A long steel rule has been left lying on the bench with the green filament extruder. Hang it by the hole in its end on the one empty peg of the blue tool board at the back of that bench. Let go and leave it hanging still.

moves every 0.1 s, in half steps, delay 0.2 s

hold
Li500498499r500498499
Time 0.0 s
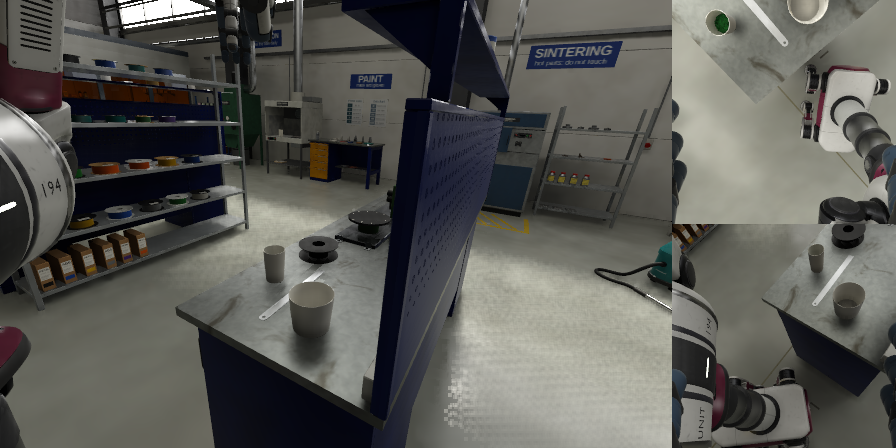C520 R471480303476565572597514520126t500425645i523574647m500574647r477574647e462477194 L449473421500600500526500403126t500576645i523426647m500426647r477426647e415443355

Li500490495r500490495
Li500486493r500486493
Li500480489r500480489
Li500485491r500485491
Li500487491r500487491
Li500491493r500491493
hold
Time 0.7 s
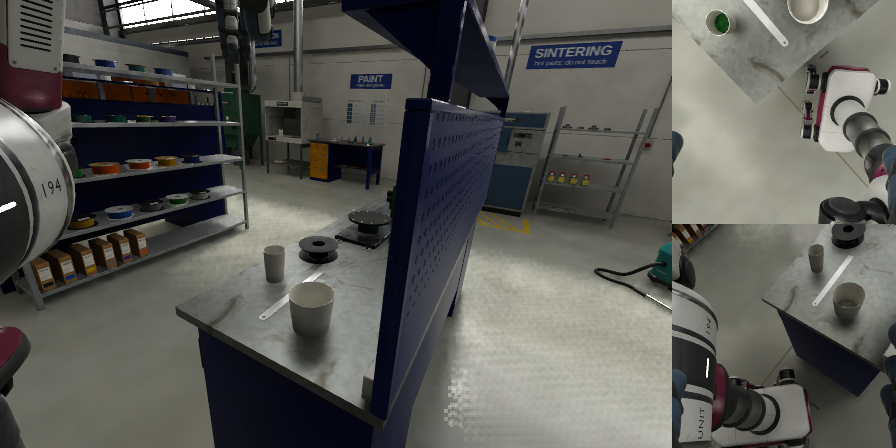C520 R471480303476565572597514520126t500425645i523574647m500574647r477574647e462477194 L449473421500600500526500403126t500576645i523406636m500426647r477406636e415443355

Lt500499500m500501500
L500502500t500491500m500509500
L501506502t500488500m500512500
L501506502t500489500m500511500
Lt500491499m500511499
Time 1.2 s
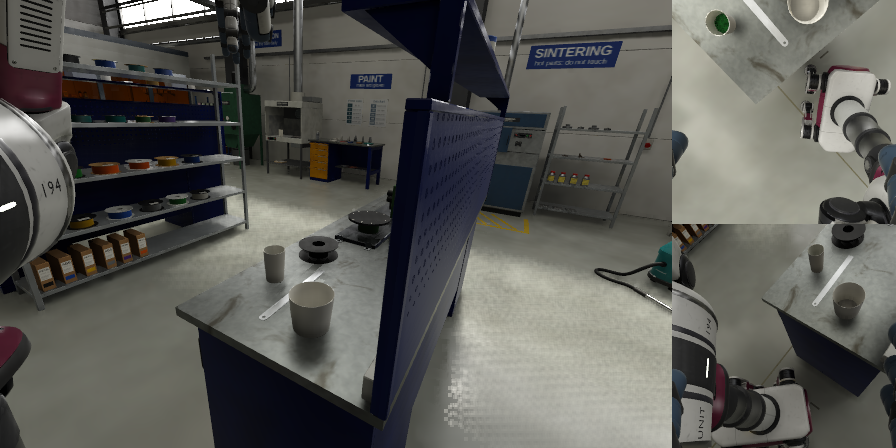C520 R471480303476565572597514520126t500425645i523574647m500574647r477574647e462477194 L449473421500600500526500403121t500571646i523398630m500432647r477398630e415443355

Lt500493500m500511500
Lt500494500m500511500
Lt500494500m500512500
Lt500493500m500512496
Lt500492499m500512491
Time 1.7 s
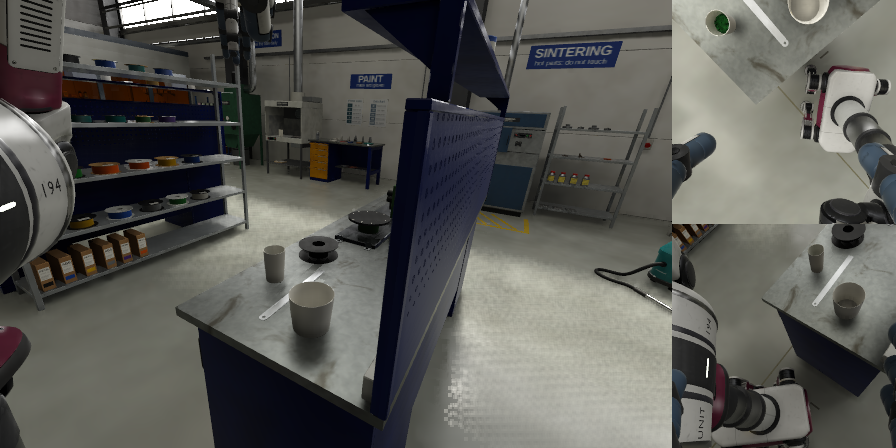C520 R471480303476565572597514520126t500425645i523574647m500574647r477574647e462477194 L449474421500600500526500403092t500558646i523398630m500449647r477398630e415443355

L503504503t500491500m500513485
L511514511499502498500t500491499m500511488
L520528521499504496500t500491495m500510492
L530542533501506496500t500491492m500503498e504500524
L538556541500506494500t500491489m500503499e505500532
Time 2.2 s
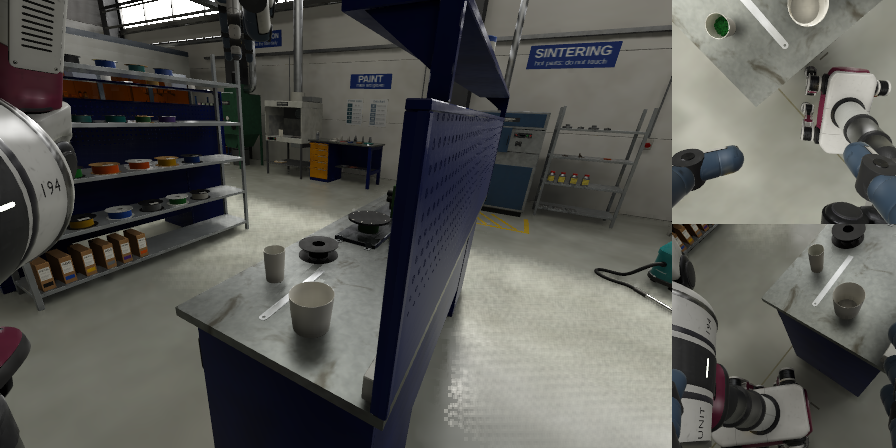C520 R471480303476565572597514520126t500425645i523574647m500574647r477574647e462477194 L450475423501600500525500403060t500548645i523398630m500469632r477398630e415443356

L547572550499506490500t500488487m500502500e509500541
L554586554501508487500t500489491e511504547
L563600556500508485500t500493497e513506555
L569614554500508484500t500499503i500501501m500510496r500501501e514508560
L571626549501506479500t500505503i500500499m500501500r500500499e512512567
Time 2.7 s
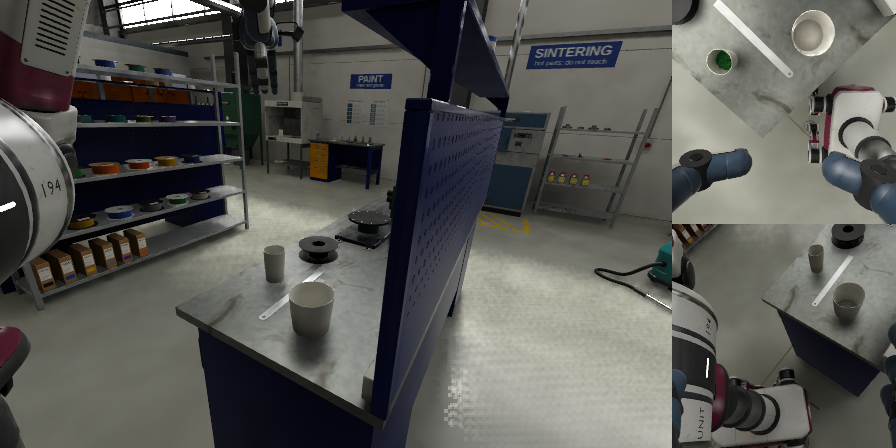C520 R471480303476565572597514520126t500425645i523574647m500574647r477574647e462477194 L462494435508600499518498402039t500531630i523398630m500474631r477398630e418443365

L574636542500504477500t500498499m500498501e511516572
L576642535500500475500i500498498r500498498e511522578
L575646525499496473500t500496497i500498498r500498498e510526582
L570648514501492473500m500499500e506530583
L564646506501490473500i500496496r500496496e505536586
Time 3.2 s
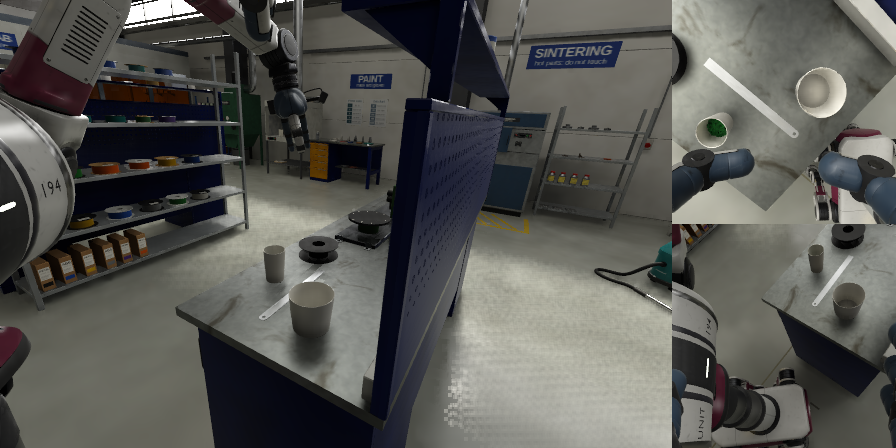C520 R471480303476565572597514520126t500425645i523574647m500574647r477574647e462477194 L482528446526597497514493401037t500529630i523401632m500475631r477401632e422448384

L555640497501486473500i500497498r500497498e501542587
L547632489501480475500e495546588
L537620484502476477500i500497497r500497497
L530604480502472477500
L521586480502468477500
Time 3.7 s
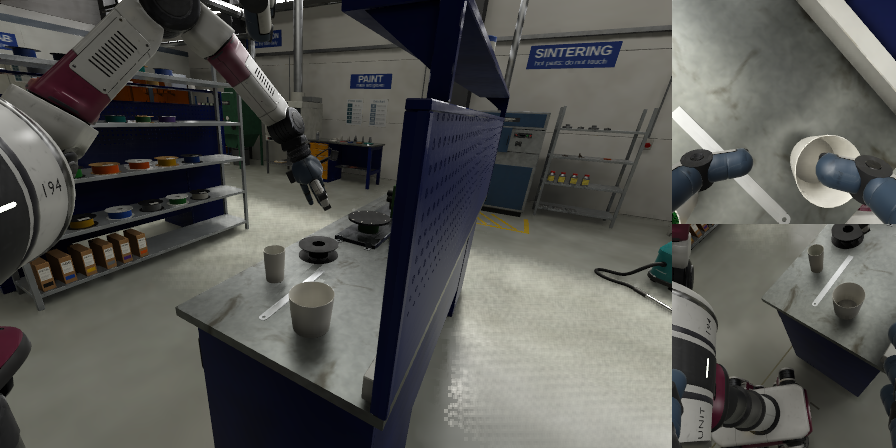C520 R471480303476565572597514520126t500425645i523574647m500574647r477574647e462477194 L497564446547589502524489404036t500528629i523399631m500474631r477399631e424458406

L514566482502464479500
L503550489501462481500
L492536494502462485500e454570577
L481524497502460491500e450572569
L470516504503460495500e450570561
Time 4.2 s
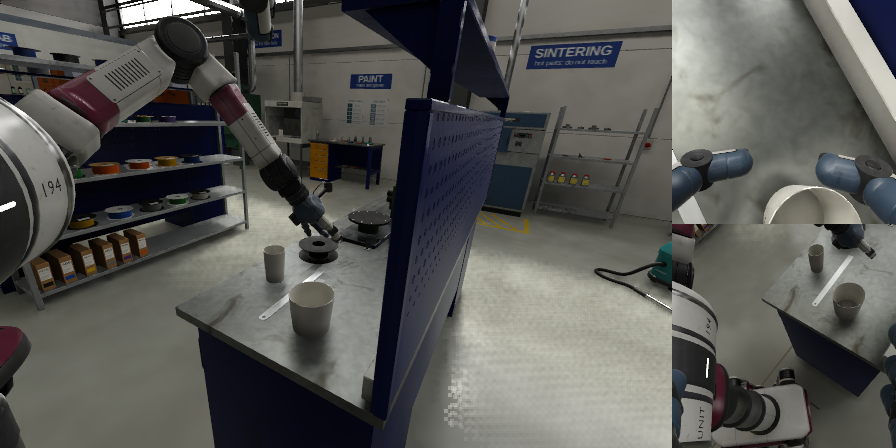C520 R471480303476565572597514520126t500425645i523574647m500574647r477574647e462477194 L501583442558579519550484415036t500528629i523397629m500474631r477397629e418474428

L459510509504460499500e450568553
L452502513504462501500e450564545
L446498517503464503500e450558536
L443494518504466505500e454552529
L443492518504470507500e457548524
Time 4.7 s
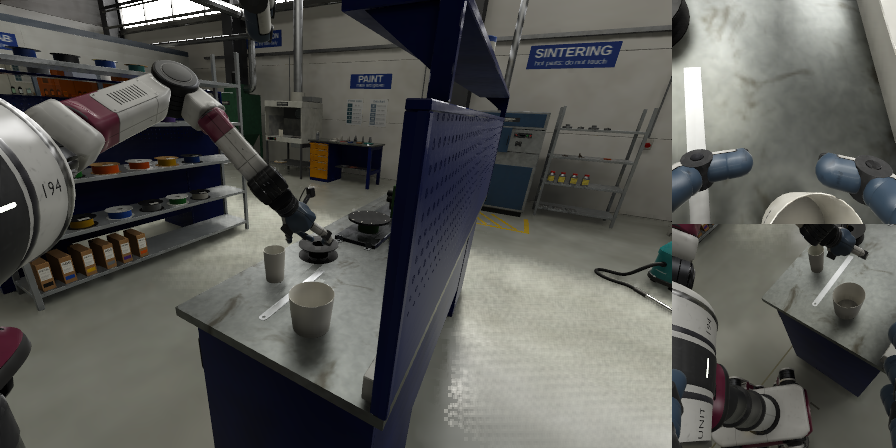C520 R471480303476565572597514520126t500425645i523574647m500574647r477574647e462477194 L491586445549577541576485437036t500528629i523397629m500474631r477397629e405492443

L444490515503472510500e462542519
L446492515503476510500e466536513
L452492513502480508500e470530510
L459492511502482506500e474528509
L467492509502486506500e483518505
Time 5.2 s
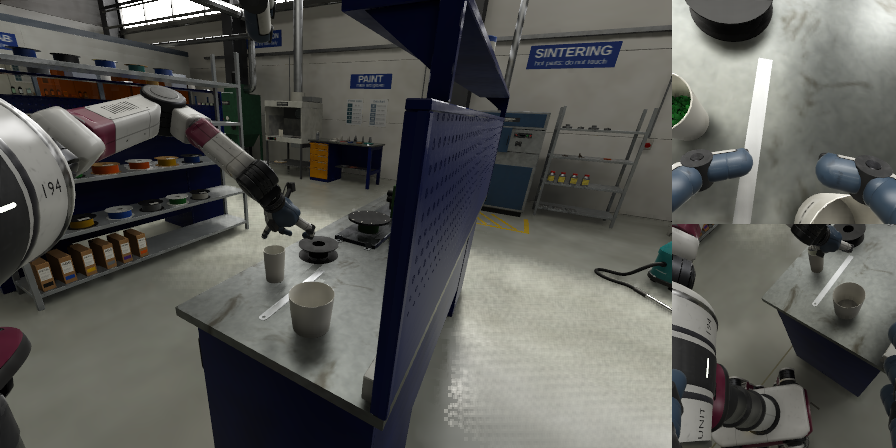C520 R471480303476565572597514520126t500425645i523574647m500574647r477574647e462477194 L476583449532578553590492458036t500528629i523397629m500474631r477397629e393504449

L477496506501492504500e490510501
L488498503501496502500e496506499
Le500502500
hold
hold
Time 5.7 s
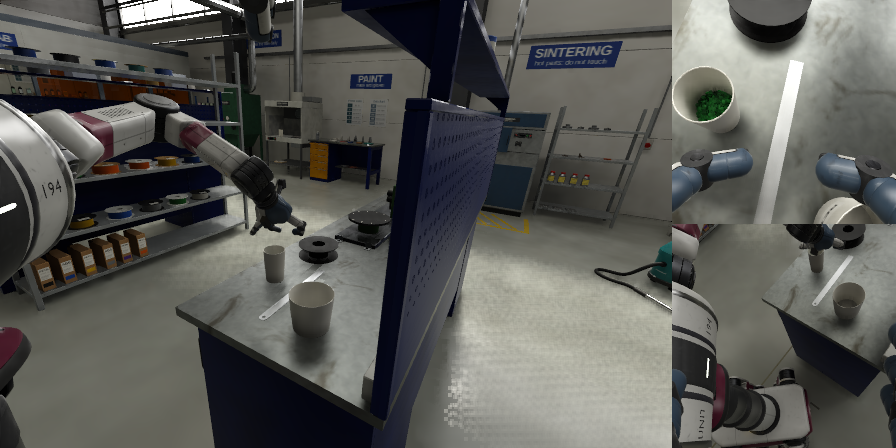C520 R471480303476565572597514520126t500425645i523574647m500574647r477574647e462477194 L470582451524579556594495466036t500528629i523397629m500474631r477397629e388508450

hold
hold
L499504498497500503500
L499512496491500505500
L498526494482500509500
L498538492472500512500
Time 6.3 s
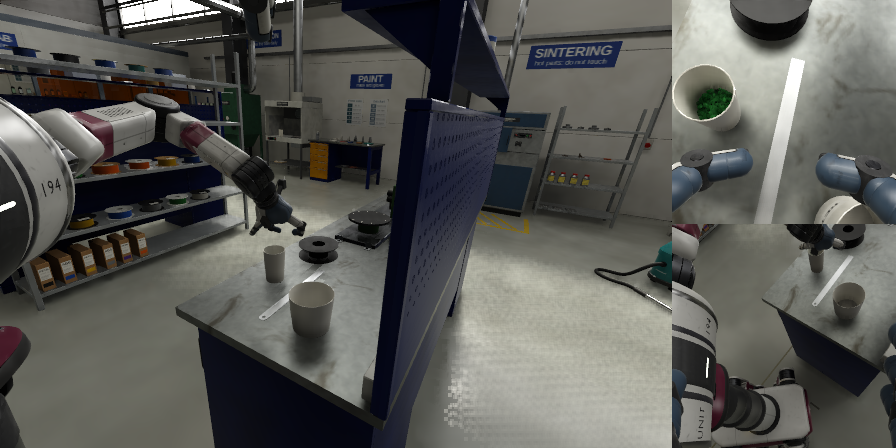C520 R471480303476565572597514520126t500425645i523574647m500574647r477574647e462477194 L470583450524580555594496466036t500528629i523397629m500474631r477397629e388508450

L497544490468500513500
L497548488467500515500
L497554490467502515500
L500558492466502513500
L498566494468500513500
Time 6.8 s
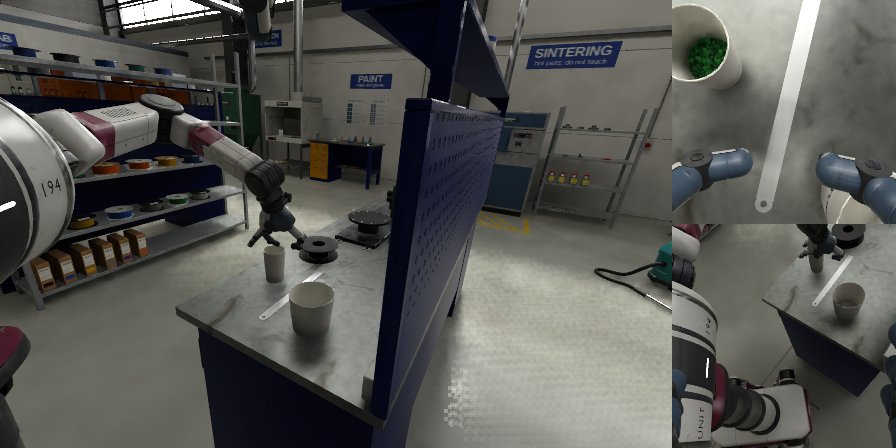C520 R471480303476565572597514520126t500425645i523574647m500574647r477574647e462477194 L469594447513594533594498467036t500528629i523397629m500474631r477397629e390509450

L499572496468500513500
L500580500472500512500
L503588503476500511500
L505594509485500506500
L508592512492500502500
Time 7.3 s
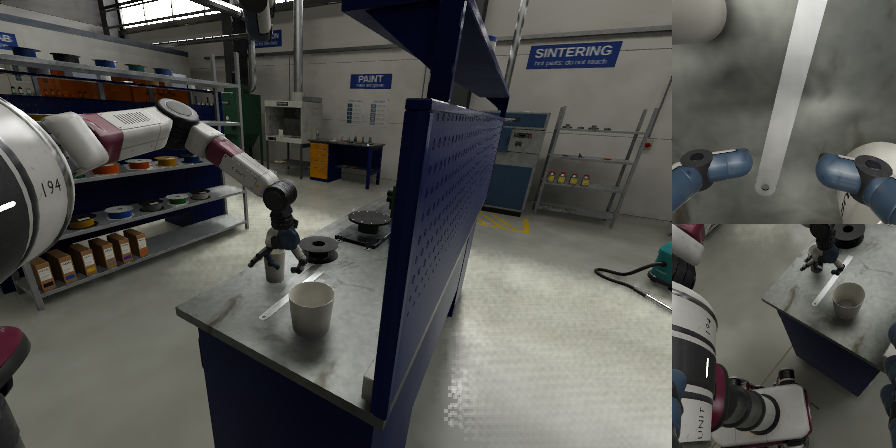C520 R471480303476565572597513520126t500425645i523574647m500574647r477574647e462477194 L468613446502600506594500467036t500528629i523397629m500474631r477397629e399512449

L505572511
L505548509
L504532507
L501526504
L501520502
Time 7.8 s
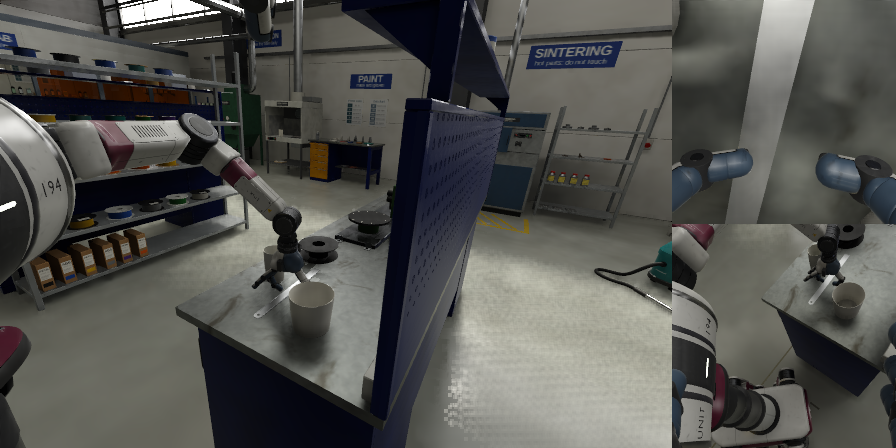C520 R471480303476566572597514520126t500425645i523574647m500574647r477574647e462477194 L470632448500600500594500467036t500528629i523397629m500474631r477397629e410520447

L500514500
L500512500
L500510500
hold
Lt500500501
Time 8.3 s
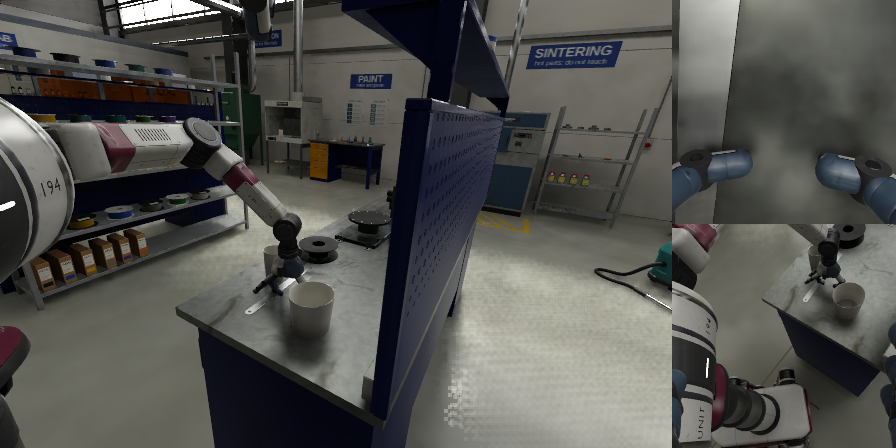C520 R471480303476565572597514520126t500425645i523574647m500574647r477574647e462477194 L470636449500600500594500467036t500528628i523397629m500474630r477397629e413522446

Lm500500502
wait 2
L496496499502502499500t500501502
L493484498504502499500m500500503
L486472502514504496500t500500501
L480466503521506492500m500500499e459472511
L476470504526508489500t500499499
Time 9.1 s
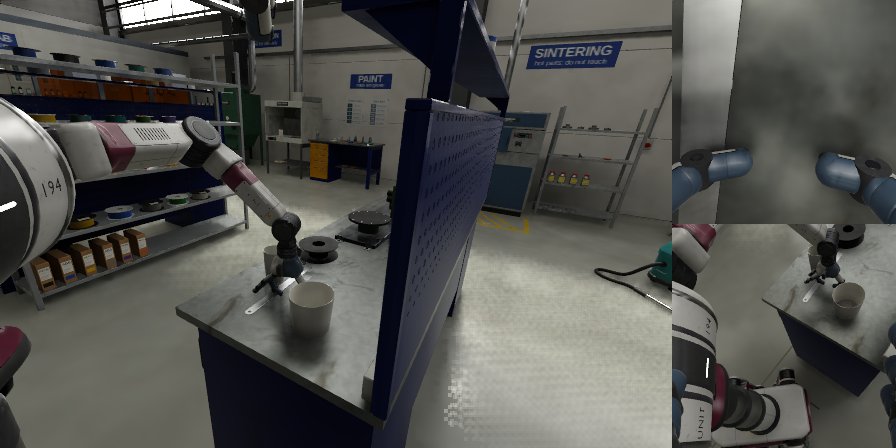C520 R471480303476565572597514520126t500425645i523574647m500574647r477574647e462477194 L470635448501600502594500466037t500528630i523397629m500474631r477397629e412521447

L475480507528508488500
L476488511528508488500
L476496511528510488500
L475504513530510488500
L475510515528508488500
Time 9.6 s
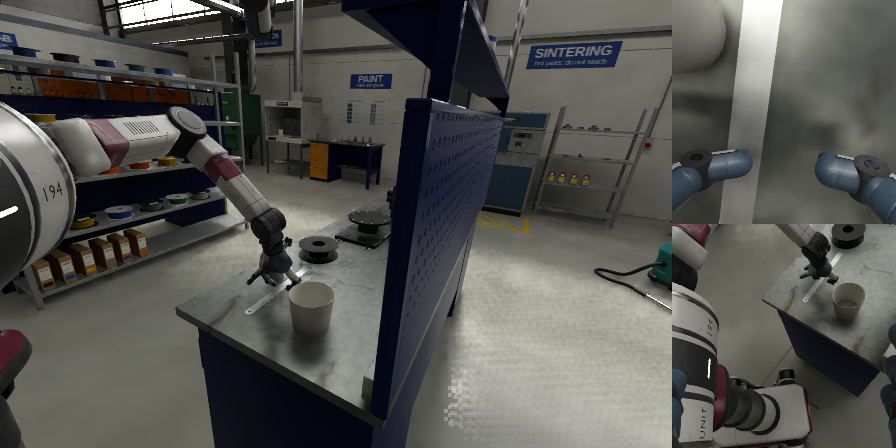C520 R471480303476565572597514520126t500425645i523574647m500574647r477574647e462478194 L464628451511597523592500460036t500527629i523397629m500474630r477397629e402516449

L481520515520506490500
L490526515511504495500
L494528510
L499526502
L500522500
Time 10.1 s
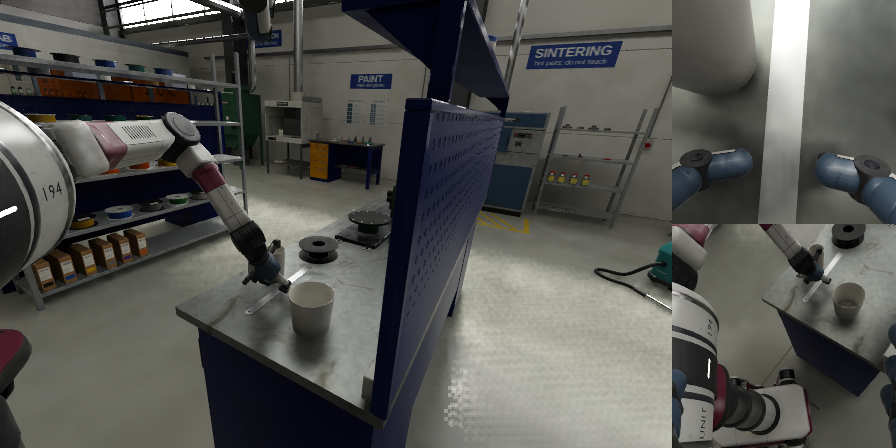C520 R471480303476565572597514520126t500425645i523574647m500574647r477574647e462478194 L459632455521589541589500454036t500527629i523397629m500474630r477397629e398520450

L498522499
L496522501
L494522502t500501501r500503503
Lr500504504
Lr500506506
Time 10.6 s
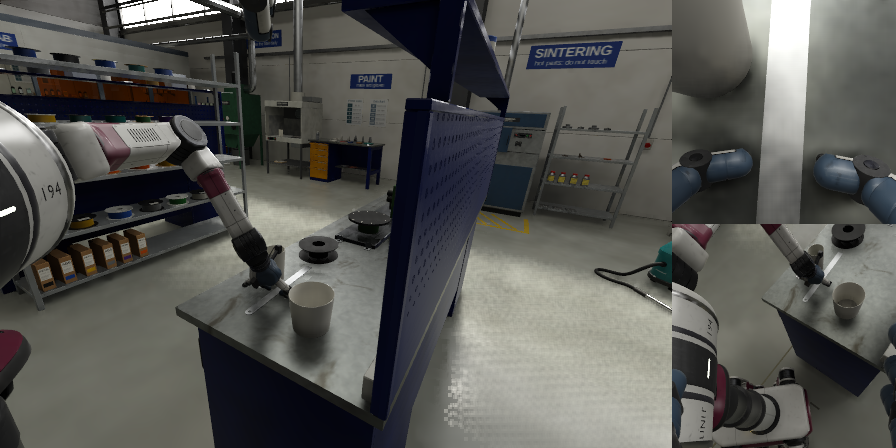C520 R471480303476565572597514520126t500425645i523574647m500574647r477574647e462477194 L459635455520589542588502453035t500526628i523397629m500474630r477393624e402522449

Lt500499501i500502502m500504499
Lt500497500i500506505m500508498
Lt500496500m500510497r500506506
L490518503499498496500t500493499i500506505m500511496r500506506
Lt500493500i500506505m500510497
Lt500493500i500507505m500508498
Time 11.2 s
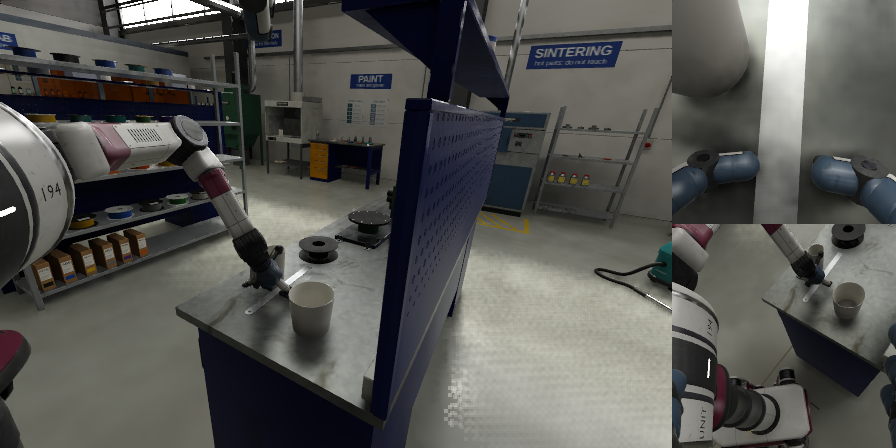C520 R471480303476565572597514520126t500425645i523574647m500574647r477574647e462478194 L460636455520589542588502453027t500525626i523402633m500480628r477391623e403522449

Lt500493500i500507505m500508498
L492516500495498497500t500492499i500507504m500509497
L495514497488498501500t500491499i500507504m500510497
L497512490483498505500i500506504
L500510484479498508500i500507503m500511496
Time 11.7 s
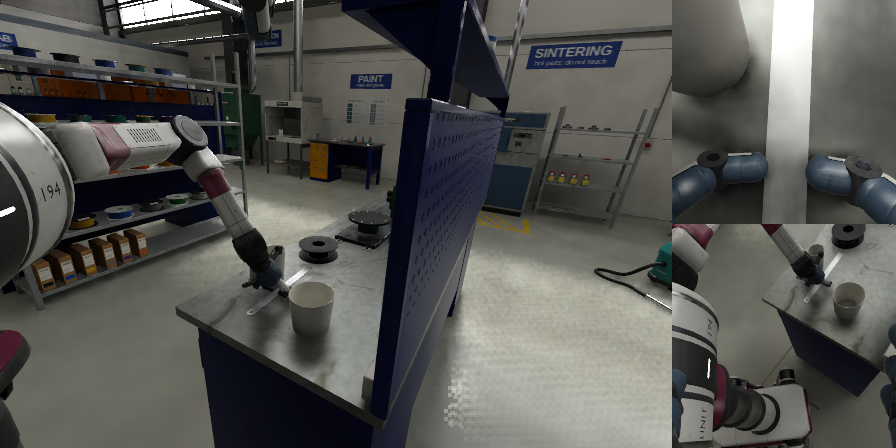C520 R471480303476565572597514520126t500425645i523574647m500574647r477574647e462478194 L460636454520589541588502453021t500522626i523411639m500483628r477391623e402522449

L505510480476498511500t500492498i500505502m500512495
L509508479474498511500i500503502r500506506
L511508478472500512500i500507503m500513494r500506505
L511506478472500510500i500507504r500506506
L511506478472498510500i500507504r500506505
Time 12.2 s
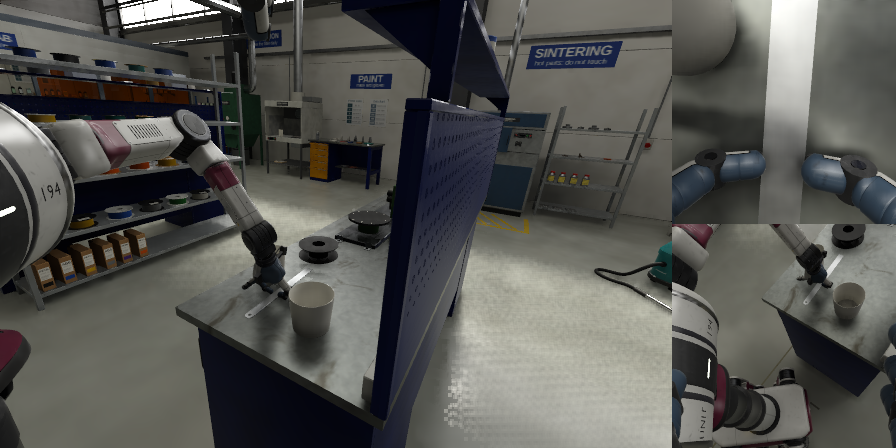C520 R471480303476565572597513520126t500425645i523574647m500574647r477574647e462478194 L460636451511596525589502454020t500519627i523413641m500482630r477395627e406518448

L511506480475498509500t500492497i500507504m500514493r500506505
L510504483479500506500t500491496i500507504r500506505
L507504488482500503500i500507504r500506505
L504504493487498499500i500507504m500514493r500506505
hold
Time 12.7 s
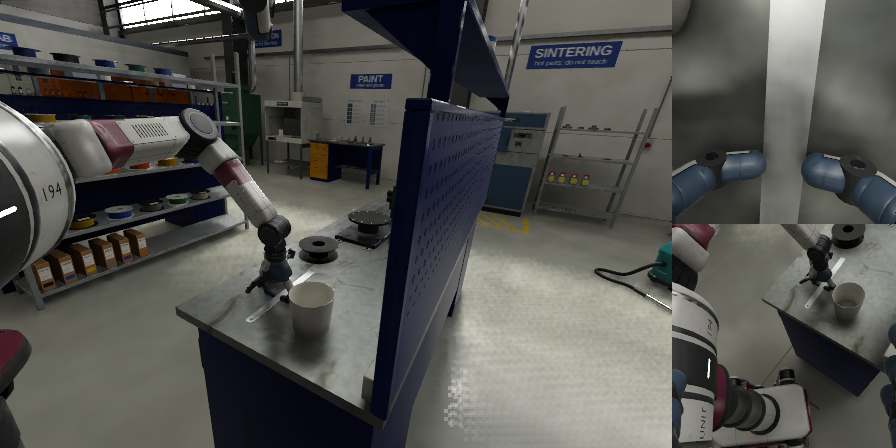C520 R471480303476565572597514520126t500425645i523574647m500574647r477574647e462478194 L462636446500600506588503453020t500519628i523407637m500482630r477402633e411517447

Li500507504r500507505
hold
hold
L501498498
L501490498
L501484498i500507504r500507505
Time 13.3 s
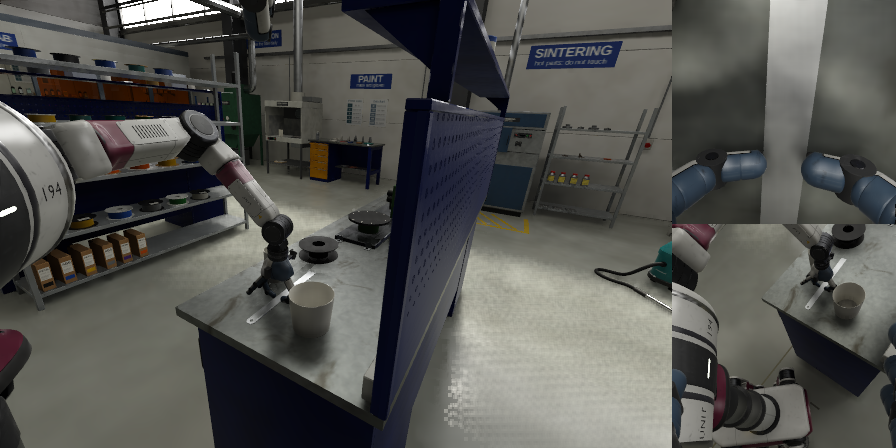C520 R471480303476565572597514520126t500425645i523574647m500574647r477574647e462478194 L463636445498600502589503454020t500519629i523407636m500482630r477404635e411518447

L500476500t500492496i500506504m500512495r500506504
L500464500t500495497i500505503m500507497r500505503
L500452500i500505503m500506498r500502501
L502440499i500506503m500507497r500502501
L500432500t500494497i500505503m500508496r500502501
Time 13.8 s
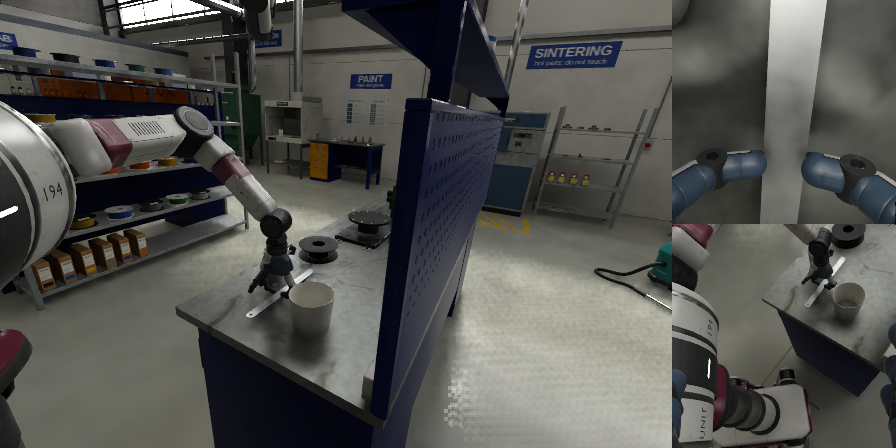C520 R471480303476565572597514520126t500425645i523574647m500574647r477574647e462478194 L463630445500600501589501454019t500519629i523415641m500482630r477413641e407516448

L500434500i500504502m500510495r500503501
L500442500t500493496m500511494
L500456500t500492496m500513494r500503501
L500468500t500491495m500514493r500504502
L500484500r500505502
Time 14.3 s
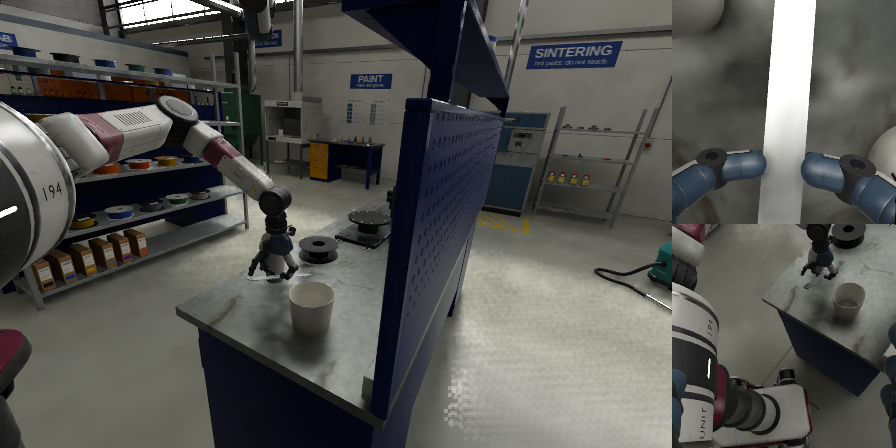C520 R471480303476565572597514520126t500425645i523574647m500574647r477574647e462478194 L463614445500600501589500454019t500519629i523421645m500482631r477417643e398510449

Lt500490495m500515492
L500500500
hold
hold
L499512498
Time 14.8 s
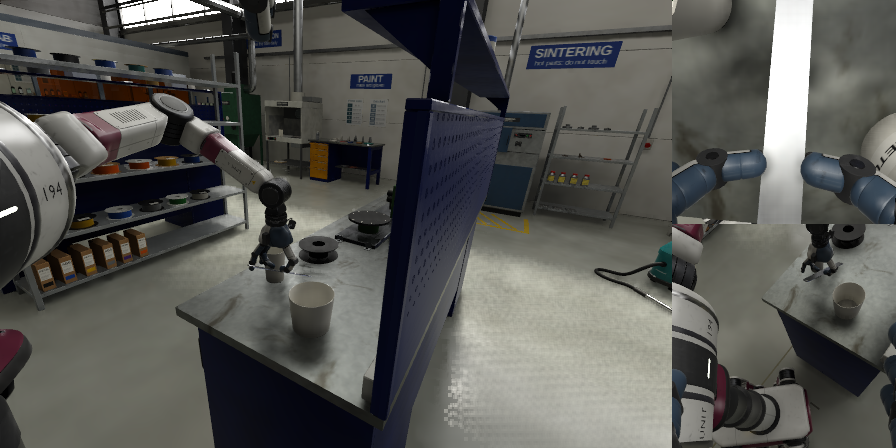C520 R471480303476565572597514520126t500425645i523574647m500574647r477574647e462478194 L463610445500600500589500454019t500519629i523422645m500482631r477422645e396509449

L499526496
L498544494
L496556495
L496564493
L496566493
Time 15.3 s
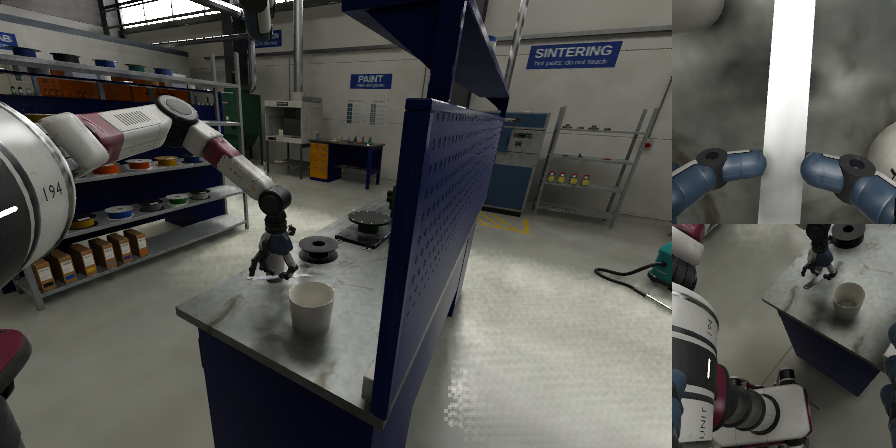C520 R471480303476565572597514520126t500425645i523574647m500574647r477574647e462478194 L462617444500600501589501454019t500519629i523422645m500482631r477423645e398510449

L496560493
L496550493
L496538495
L497530497
L499520498t500492495i500501501m500513494
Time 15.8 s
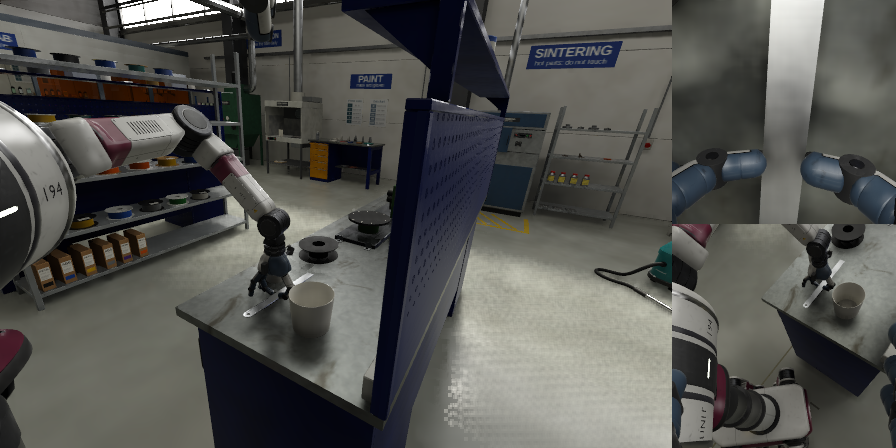C520 R471480303476566572597514520126t500425645i523574647m500574647r477574647e462478194 L462632442500600500589500454019t500519629i523422645m500482631r477423645e407515448

L496520499t500493496i500502501m500510495
Lt500498499i500502501m500504499r500502501
L492516502t500504502i500502501m500494503r500502501
Lt500507503m500490504
Lt500507502m500491502
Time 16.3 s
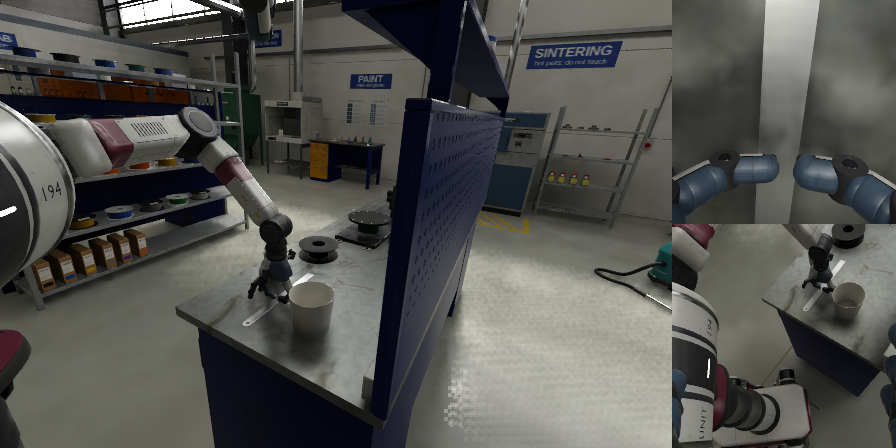C520 R471480303476565572597514520126t500425645i523574647m500574647r477574647e462478194 L462634441497600502589503454009t500515627i523418643m500488628r477419643e411516447

Lt500507500m500493500
L492514502t500508500i500492496m500493500r500495497
Lt500506500i500488493r500488494
Li500481487r500483490
Li500485488r500484489
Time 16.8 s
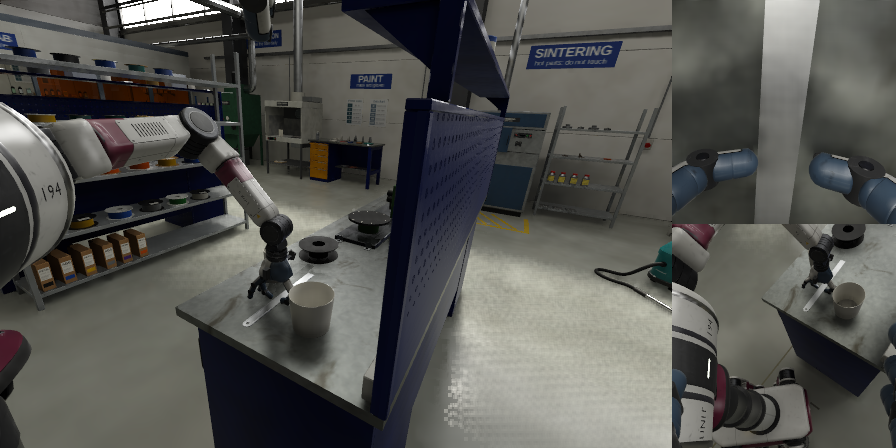C520 R471480303476565572597514520126t500425645i523574647m500574647r477574647e462478194 L462634441497600502589504454031t500525629i523414641m500476631r477415641e411517446

Li500488489r500486487
Li500495496r500492492
Li500499500r500498498
L504502505i500502502m500499500r500501500
L507504511
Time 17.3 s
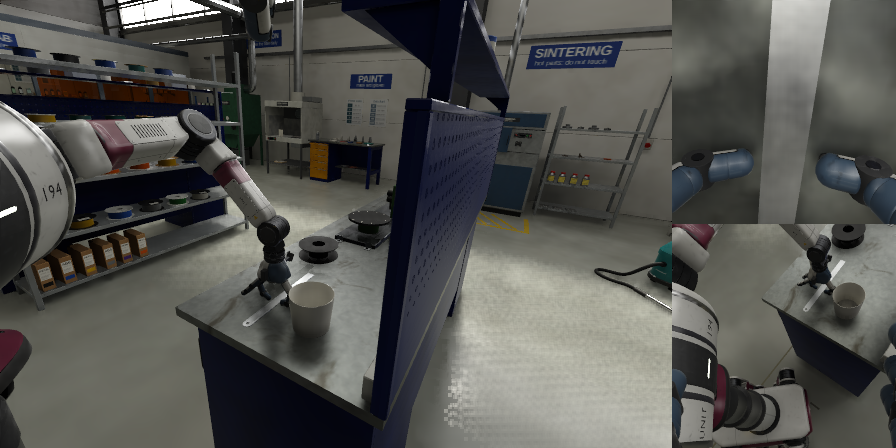C520 R471480303476565572597514520126t500425645i523574647m500574647r477574647e462478194 L461636442499600501589501454036t500528629i523395627m500474631r477397628e410517447

L508506514r500498498
L509508516i500497497r500501501
hold
Lt500500501i500495496r500500499
hold
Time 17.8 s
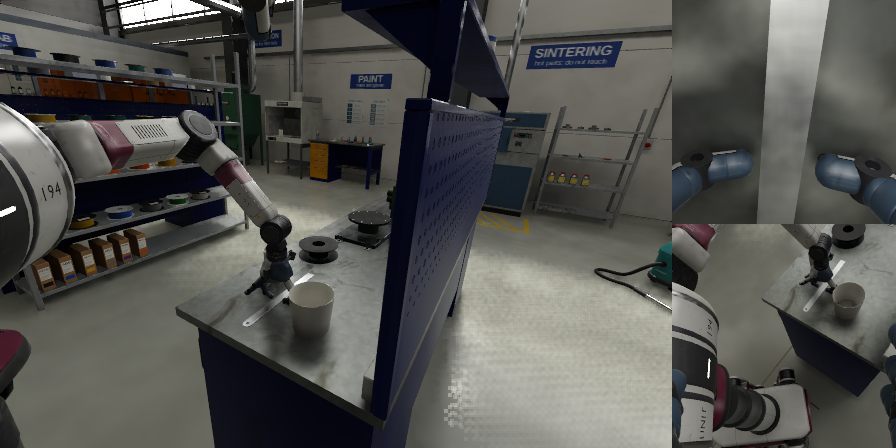C520 R471480303476565572597513520126t500425645i523574647m500574647r477574647e462477194 L463636444500600501589500454035t500527628i523399631m500475630r477400631e410518447

Li500498498m500498502r500499499
Li500501500r500499499
Lt500496501i500501501m500504501r500497497
hold
Lt500496501
Lt500497501m500504501
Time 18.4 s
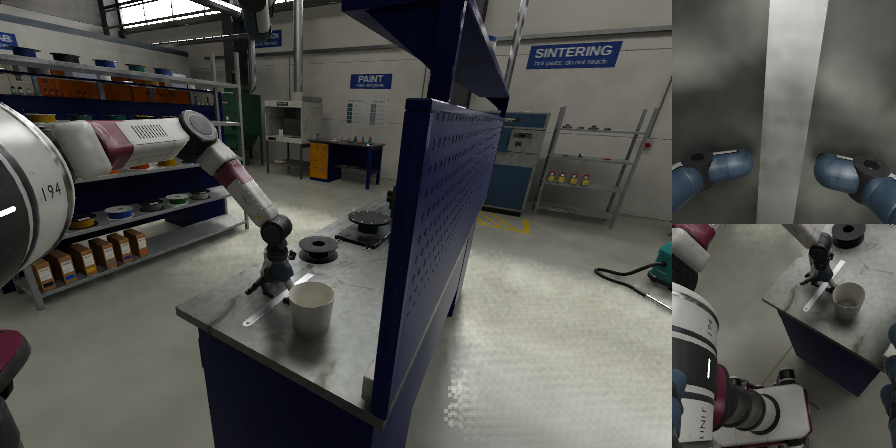C520 R471480303476565572597514520126t500425645i523574647m500574647r477574647e462478194 L463636444500600501589500454032t500526628i523397629m500476630r477400631e410518447

Lm500504501
Lt500502501m500504501
Lm500504500
Lm500505500
hold
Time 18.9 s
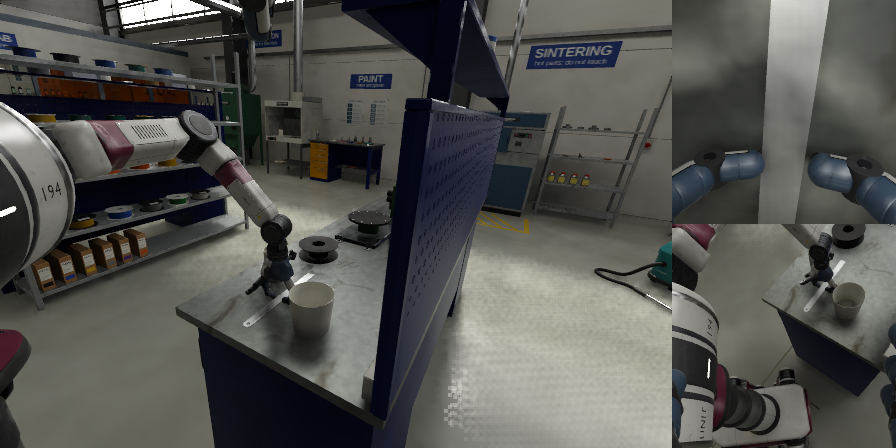C520 R471480303476565572597514520126t500425645i523574647m500574647r477574647e462478194 L463636444500600501589500454024t500524628i523397629m500481630r477400631e410518447

Lt500502501m500504501
Lm500504501
Lm500504501
Lt500497500i500501501m500502499r500498498
Lt500493498i500504504m500506496r500501500
Lt500490496i500506505m500511493r500504503
